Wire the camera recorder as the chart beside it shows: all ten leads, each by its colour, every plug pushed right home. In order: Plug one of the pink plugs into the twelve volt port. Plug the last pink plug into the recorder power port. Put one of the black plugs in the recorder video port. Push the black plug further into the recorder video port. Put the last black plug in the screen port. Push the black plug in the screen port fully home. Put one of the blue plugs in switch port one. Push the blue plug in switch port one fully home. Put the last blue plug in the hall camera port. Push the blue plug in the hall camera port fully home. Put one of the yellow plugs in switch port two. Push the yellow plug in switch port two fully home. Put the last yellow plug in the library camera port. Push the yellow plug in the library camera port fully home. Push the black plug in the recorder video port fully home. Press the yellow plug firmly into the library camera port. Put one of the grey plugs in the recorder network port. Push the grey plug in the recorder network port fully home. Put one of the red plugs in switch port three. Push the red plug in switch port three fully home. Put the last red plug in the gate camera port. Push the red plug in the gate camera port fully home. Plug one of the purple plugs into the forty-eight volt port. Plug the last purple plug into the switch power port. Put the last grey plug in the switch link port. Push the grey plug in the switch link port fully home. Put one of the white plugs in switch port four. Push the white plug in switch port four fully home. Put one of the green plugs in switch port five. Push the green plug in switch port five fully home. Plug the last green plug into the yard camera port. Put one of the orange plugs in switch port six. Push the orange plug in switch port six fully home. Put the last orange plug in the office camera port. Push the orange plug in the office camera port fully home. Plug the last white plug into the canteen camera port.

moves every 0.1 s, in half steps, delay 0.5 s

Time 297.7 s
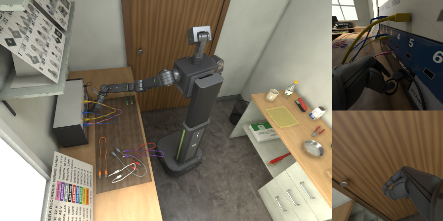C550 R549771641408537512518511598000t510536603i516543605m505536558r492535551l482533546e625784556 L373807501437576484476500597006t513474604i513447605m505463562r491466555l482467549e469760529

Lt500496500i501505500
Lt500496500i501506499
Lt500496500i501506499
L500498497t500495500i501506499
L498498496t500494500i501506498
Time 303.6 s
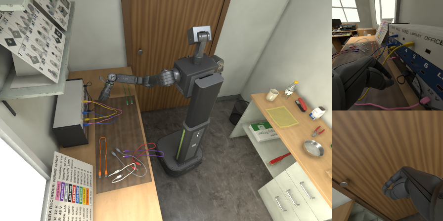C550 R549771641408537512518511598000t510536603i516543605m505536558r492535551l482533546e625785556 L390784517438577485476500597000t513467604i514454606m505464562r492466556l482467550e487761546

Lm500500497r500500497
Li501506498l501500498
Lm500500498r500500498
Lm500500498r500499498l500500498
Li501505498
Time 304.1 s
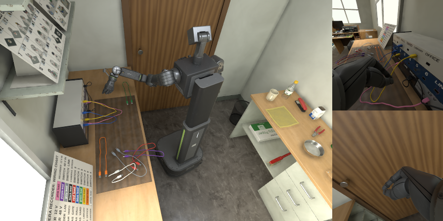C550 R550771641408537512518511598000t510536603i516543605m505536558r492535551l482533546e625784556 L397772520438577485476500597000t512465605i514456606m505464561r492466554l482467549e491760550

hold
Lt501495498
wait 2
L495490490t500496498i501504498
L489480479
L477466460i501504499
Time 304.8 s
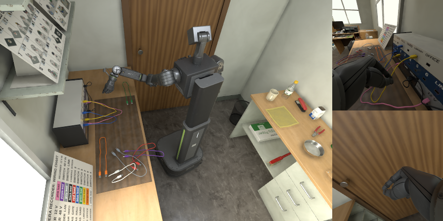C550 R549771641408537512518511598000t510536603i516543605m505536558r492535551l482533546e625784556 L397772520438577484476500597000t512465605i514456605m505464557r492465551l482467546e491760550

L466458445e457480494
L455460433500500503500t500500499i500501500m500500501r500500501l501500501e448464501
L449470428t500506500i499494500m500500503r500500502e445452507
L444484428t500510500i499490500m500500505r500500503l500500503e443454500
L444498431r500500502e443466486
L446510441500500500500i499494500r500500502
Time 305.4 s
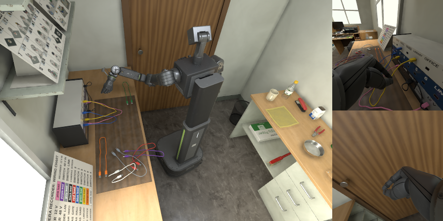C550 R550771641408537512518511598000t510536603i516543605m505536558r492535551l482533546e625784556 L395769516438577484476500597000t512465604i515456606m505464557r492465551l482467546e489760549

L451518450l500500501
L460524464r500501501
L468528476t500500501
L474530487
L478526491
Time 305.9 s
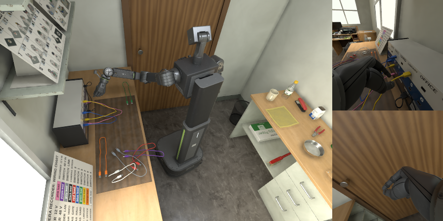C550 R549771641408537512518511598000t510536603i516543605m505536558r492535551l482533546e625785556 L384765503437576484476500597006t512474604i514447606m505464562r492465554l482467549e478752549

L484520494
L490512493
hold
L500502500
hold
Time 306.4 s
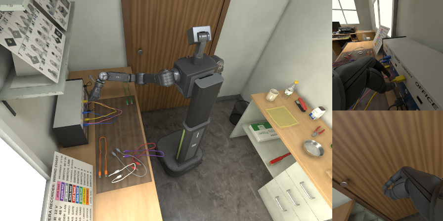C550 R549771641408537512518511598000t510536603i516543605m505536558r492535551l482533546e625785556 L375771496438577484475500597008t512475605i513446606m505463562r492466555l482467550e470751542

Lt500496500i500502500
Lt500494500i500504500
Lt500494500i500504500
Lt500494500i500505500
Lt500495500i500504500
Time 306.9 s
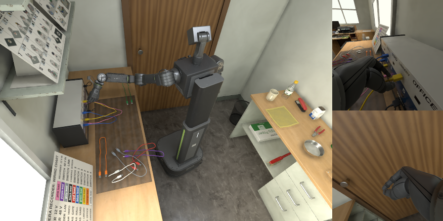C550 R549771641408537512518511598000t510536603i516543605m505536558r492535551l482533546e625785556 L374773496437576484476500597008t512475605i513446606m505463562r492466555l482467550e469751540

Lt500494500i501505500
L501498499t500494500i501506500
L500498497t500493499i501506499
L496498496i501507498
L493500496
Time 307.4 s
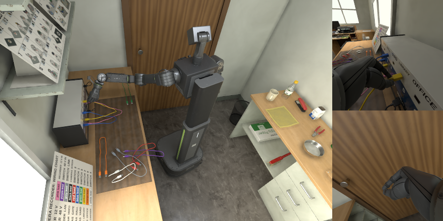C550 R549771641408537512518511598000t510536603i516543605m505536558r492535551l482533546e625785556 L374773496437576484476500597000t512467605i513451606m505464562r492466555l482467550e469752540

L491500495t501489497i501509497m500500499
Rt501502499i500498499 L491500495t503484495i502513495m500500497r500500498l501500498
L488500495t504480493i503518493
L487500496m500500497r500500497
Rt501503499 L486502498t503482493m500500497l500500498
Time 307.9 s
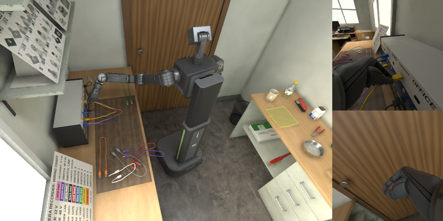C550 R550771641408537512518511598000t510536603i516543605m505536558r492535551l482533546e625785556 L373772496438576484476500597000t512464605i514454606m505463562r492466555l482467550e469751540

L484502497r500500498
Lt503482493i503518492m500500497r500500498l500500498
Lr500500498l500499498
Ri500497499 Lm500500498r500500498
Lm500500498r500500498l500499498
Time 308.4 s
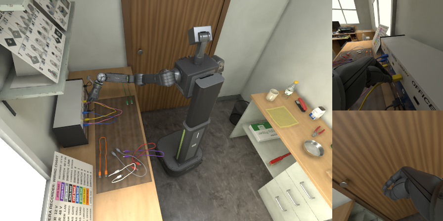C550 R550771641408537512518512598000t510536603i516543605m505536558r492535551l482533546e625785556 L373772496438577484475500597000t512461605i514455606m505462560r492466553l483467548e468751539

Lm500500498r500499498
Lm500500498l500499498
Lm500500498
L487504496r499499499
L490504499
L489504501m500501498
L487506502r500499499
L485506502
L483506501
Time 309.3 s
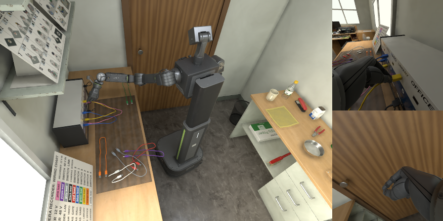C550 R550771641408537512518512598000t510536603i516543605m505536558r492535551l482533546e625785556 L373772496438577484475500597000t511461605i514455606m505461555r492465548l482465543e467750539

L483504498
hold
hold
hold
L489504498
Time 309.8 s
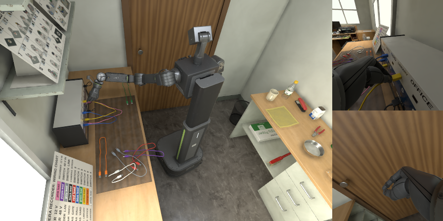C550 R550771641408537512518512598000t510536603i516543605m505536558r492535551l482533546e625785556 L373772497438577483475500597000t511460605i513454606m505461554r492464547l482465543e467750539

L493502496
L497502497
L499500499
L499500499t503491496i502512495m500501501r500500501l500500501
Ri500497499 L500500497t502505499i500500498m500501503r500502506l501502505
Lt502514500i499492499m500501505r500502505l500502504
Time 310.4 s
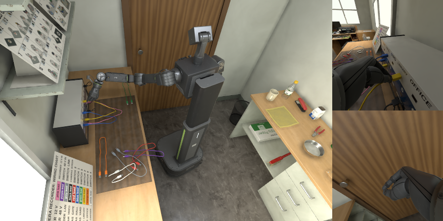C550 R550771641408537512518512598000t510536603i516543605m505536558r492535551l482533546e625785556 L373772497438577484475500597000t511460604i513454606m505461554r492464547l482465543e467750539

Lt502516500i499490500r500501506l500502506
Rt502504499 Lt501514500i499489500
Lt500506500i499490501m500500502r500501502
L501498499i500497500m500500502r500500502
Li500501500r500500501
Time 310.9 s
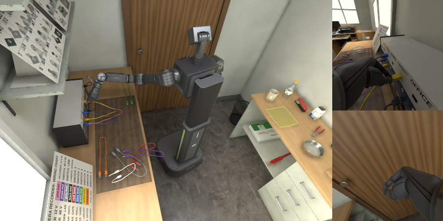C550 R549771641408537512518511598000t510536603i517543605m505536558r492535551l482533546e625785556 L373772497438577484475500597000t512465604i514453605m505463557r492466551l482467546e468751540

L507494501t500499500i500503500m500500501
Rt501503499 L510494501m500500501
L510494501
Lm500500501
hold
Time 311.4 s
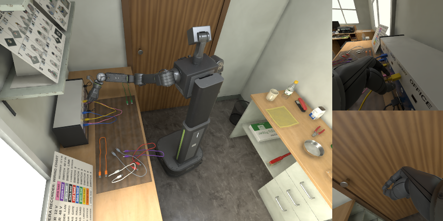C550 R549771641408537512518511598000t510536603i517543605m505536558r492535551l482533546e625785556 L372772497438576484476500597012t513477604i513443605m505463561r492466555l482468550e468751540

hold
L510488501t500502500i500498500
L518476500
L534462493
L551454479500502500500
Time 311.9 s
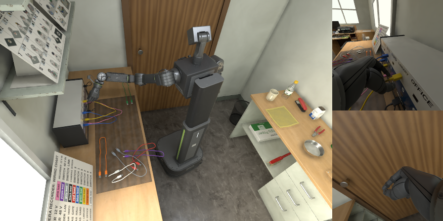C550 R549771641408537512518511598000t510536603i517543605m505536558r492535551l482533546e625785556 L373772497437576484476500597010t513477604i513445605m505463562r492466555l482468550e469751541

L577456448500506500500
L599466417501508501500
L613478389499510501500
L618492375499512501500
L619506371499514501500
L619522371499514501500
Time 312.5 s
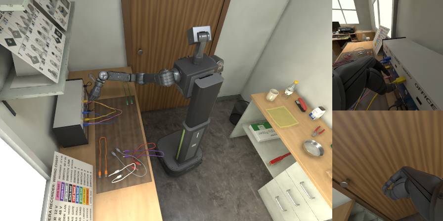C550 R549771641408537512518511598000t510536603i517543605m505536558r492535551l482533546e625785556 L379766495437576485476500597013t513479604i513443605m505463562r492466555l482468550e473752544

L617540373499516501500
L614552376499518501500
L611562379499520501500
L611566379499520501500
L610570381499522501500e578580393
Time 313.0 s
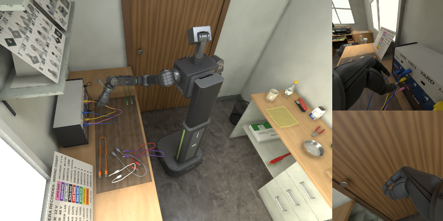C550 R549771641408537512518511598000t510536603i517543605m505536558r492535551l482533546e625785556 L398763477436576490484499599013t513479604i513443605m505463562r492466555l482468550e480758544

L610570381499522501500e589574383
L606570380500526500500e598562376
L600570380501532501500e594546375
L583564381502546504500e595534359
L565558386500558506500
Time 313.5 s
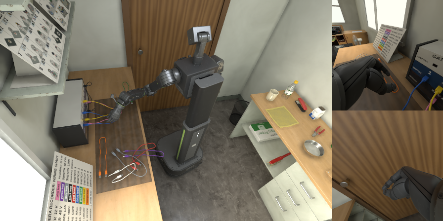C550 R549771641408537512518511598000t510536603i517543605m505536558r492535551l482533546e625785556 L420774452434575499497499600013t513479604i513443605m505463562r492466555l482468550e490773532

L547548394502566507500
L533542406502566507500
L524540422502558507500
L517544440502546504500
L511552461500532503500e519478428
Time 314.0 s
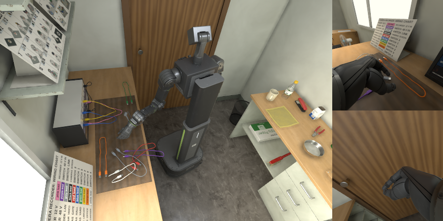C550 R550771641408537512518512598000t510536603i517543605m505536558r492535551l482533546e625785556 L441790427435575515522499598013t513479604i513443605m505463562r492466555l482468550e511786500

L506558478501520501500
L504554490
L501544496500504500500
L500528500
hold
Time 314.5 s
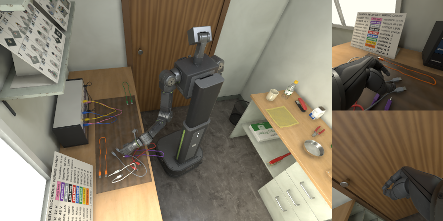C550 R550771640408537512518511598000t510536603i517543605m505536558r492535551l482533546e625785556 L447798412443572539557500583013t513479604i513443605m505463562r492466555l482468550e521783477

hold
hold
hold
Rt501502499
hold
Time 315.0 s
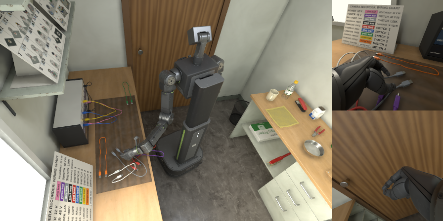C550 R550771640408537512518511598000t510536603i517543605m505536558r492535551l482533546e625784556 L448808409446572545564500577013t513479604i513443605m505463562r492466555l482468550e522781472

hold
L493500507497500497500t500502500i500498500
L485502516494498495500
L470508530489496488500
L460512542485494484500
L457516545485494484500
Rt501503499 L462522539488496486500
L472526528492498490500
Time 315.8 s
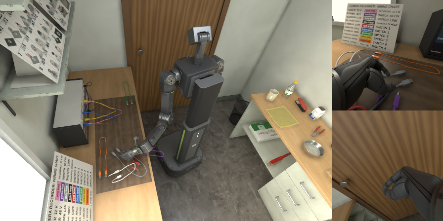C550 R550771640408537512518511598000t510536603i517543605m505536558r492535551l482533546e625784556 L447809410447573543563500577015t513480604i513442605m505463562r492466555l482468550e521782473

L483530519
L492526509
L496520504
L497512503
hold
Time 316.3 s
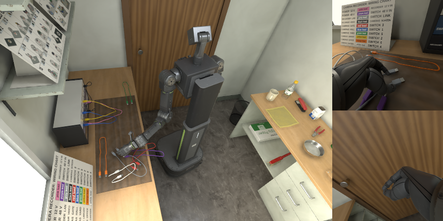C550 R549771641408537512518511598000t510536603i517543605m505536558r492535551l482533546e625785556 L440812417453581536561501579016t513480604i513441605m505463562r492466555l482468550e519784479

Rt502503499
Lt500497500i500503500
Lt500495500i500505500
Lt500495500
Lt500496500i500505500
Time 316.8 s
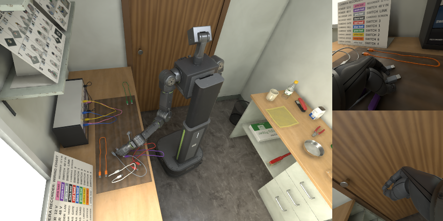C550 R550771640408537512518511598000t510536603i517543605m505536558r492535551l482533546e625784556 L438817419454582535561500579016t513480604i513441605m505463562r492466555l482468550e518784481

Lt500496500i500505500
Lt500496500i500505500
Lt500496500i501506500
Lt500499500i500502500
Lt500495498i501506497r500500499l501500499
Lt501490497i502510496m500500497r500500497l501500498
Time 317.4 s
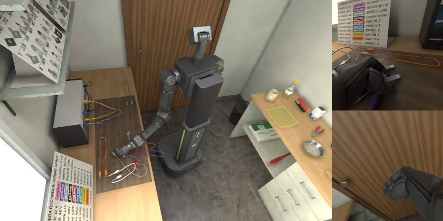C550 R550771640408537512518511598000t510536603i517543605m505536558r492535551l482533546e625784556 L438817419454582535561500579009t513475604i513446605m505463562r492466555l482468550e518784481

Lt501488496i502512496
Li501511496l501500498
Lt501488496i501511496m500500497r500500498l501500498
Lr500500498
Lm500500497r500500498l500500498
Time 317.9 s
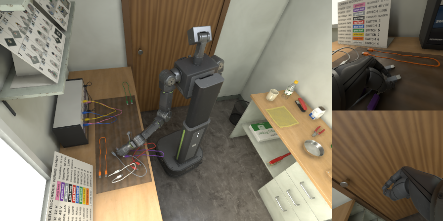C550 R550771640408537512518511598000t510536603i517543605m505536558r492535551l482533546e625784556 L438817419454582535561500579004t513473604i513450605m505463562r492466555l482468550e518784481

hold
Lm500500498r500500498l500500498
L501494499t502482493i503517493m500500498l500499499
L501488499t503476490i504522489m500500498r500499498l500499499
L501472501i505523489m500500498l500499499
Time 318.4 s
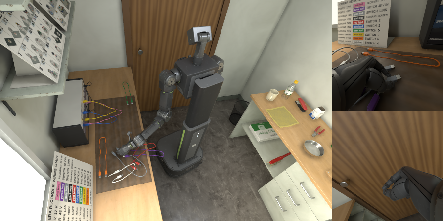C550 R550771640408537512518511598000t510536603i517543605m505536558r492535551l482533546e625784556 L438817419454582535561500579003t513472604i513451605m505463557r492466551l483468547e518784481

L501456501500498500500t503476490e496502504
L502438507500494500500r500499499l500499499
L502420515500486503500
L503406530500478503500
L502392542502468504500
L497388557502462504500r499499499l500499499
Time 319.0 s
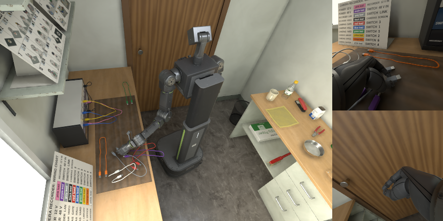C550 R549771640408537512518511598000t510536603i517543605m505536558r492535551l482533546e625784556 L438815419454582535561500579002t513472604i513451605m505462554r492466548l482466544e518784480

L488392570502460504500e453506582
L473404584502462504500
L457418596502464504500
L443432605502466504500
L434440613502468504500e423470624
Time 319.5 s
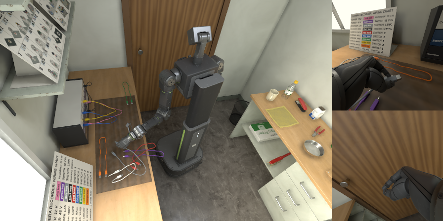C550 R550771640408537512518511598000t510536603i517543605m505536558r492535551l482533546e625785556 L438795424448581527547501588002t513472604i513451605m505462553r492465548l482465543e516786488

L428446618502470504500e425458631
L427448620502472504500
L428458621500472503500
L433470620500472503500e477450603
L437488621500470503500e504470568
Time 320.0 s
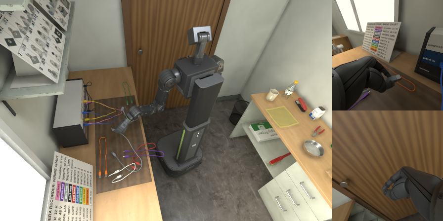C550 R549771641408537512518511598000t510536603i517543605m505536558r492535551l482533546e625785556 L430779443441580513524501597002t513472604i513451605m505462553r491464547l482465542e503784509

L443508621502470504500e521492530
L448524620502468504500e524506503
L451534620502468504500e515512486
Rt501503499 L452542613499470504500e500510479
L454552599499474504500e488504486
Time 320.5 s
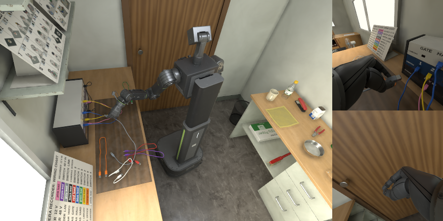C550 R549771641408537512518511598000t510536603i517543605m505536558r492535551l482533546e625785556 L417772464438579503506501600002t512472604i513451605m505462553r491464547l482465542e495776529

L457562572500480503500
L458572543501486501500e481490507
L458576516501492501500e477486511
L457576499e474484511
L454568485e466486499
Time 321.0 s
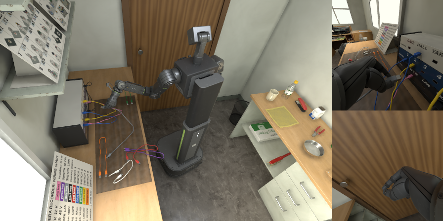C550 R549771641408537512518511598000t510536603i517543605m505536558r492535551l482533546e625785556 L405779490437577488482501598002t512472604i513451605m505462553r491464547l482465542e497776531

L451558477
L450550471
L450546469
L452542467
L456536468t505476489
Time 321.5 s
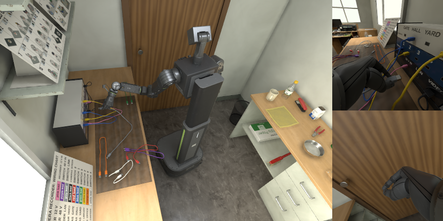C550 R549771641408537512518511598000t510536603i517543605m505536558r492535551l482533546e625785556 L396793495437576484476501597002t512472604i513451605m505462553r491464547l482465542e492774532

L463528472
L473522476
L484514485e482498475
L492506490
hold
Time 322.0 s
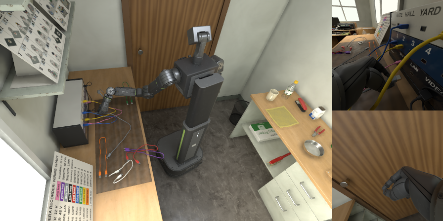C550 R549771641408537512518511598000t510536603i517543605m505536558r492535551l482533546e625784556 L385803489437576484476501597002t513472604i513451605m505462553r491464547l482465542e482772526

Lt502477490
hold
hold
hold
hold
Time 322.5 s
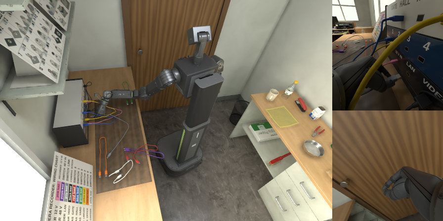C550 R549771641408537512518511598000t510536603i517543605m505536558r492535551l482533546e625784556 L381806486437576484476500597002t515471604i513451605m505462553r491464547l482465542e479771522

L496496499500502494500
L488496495499502489500
L478496494499504483500
L475496491499504483500t501477490
L480496493
L486496495501502493500
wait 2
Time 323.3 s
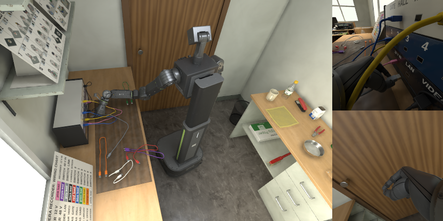C550 R549771641408537512518511598000t510536603i517543605m505536558r492535551l482533546e625784556 L380806486440578485477501597002t515471604i513451605m505462553r491464547l482465542e476769521

L501498499500500500500
hold
hold
hold
hold
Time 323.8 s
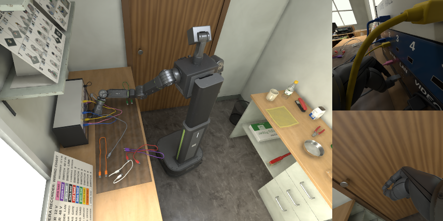C550 R549771641408537512518511598000t510536603i517543605m505536558r492535551l482533546e625784556 L377806485445582485479503598002t514471604i513451605m505462553r491464547l482465542e471767519

L499496499503496497500
L496496499503494494500
L493496496503494494500
L493498496t501477490i505524488
L493498496
L493496499
L493496499
hold
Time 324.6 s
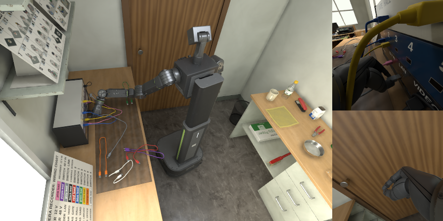C550 R549771641408537512518511598000t510536603i517543605m505536558r492535551l482533546e625784556 L376806485447584485476503597002t514471604i513451605m505462553r491464547l482465542e469765519

L497498500
hold
hold
hold
hold
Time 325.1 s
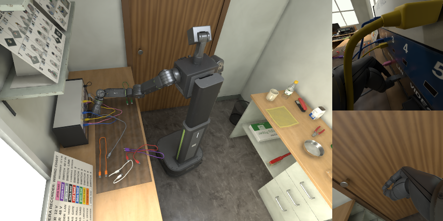C550 R549771641408537512518511598000t510536603i517543605m505536558r492535551l482533546e625784556 L374806484448584485476503597002t513471604i513451605m505462553r491464547l482465542e467763518

L494500497t503471485i507531482
L490502496t503469484i507532481
L487502496
L486502498
L489502501
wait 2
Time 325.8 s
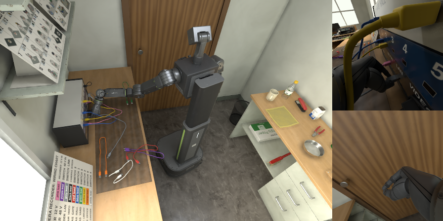C550 R550771641408537512518511598000t510536603i517543605m505536558r492535551l482533546e625784556 L374806484448584485476503597002t513471604i513451605m505462553r491464547l482465542e466762518

hold
L499500499t504473486i506531483
L503498500t503481492i504522490
L504498498t501493498i501508497
Lt500501500i499500500
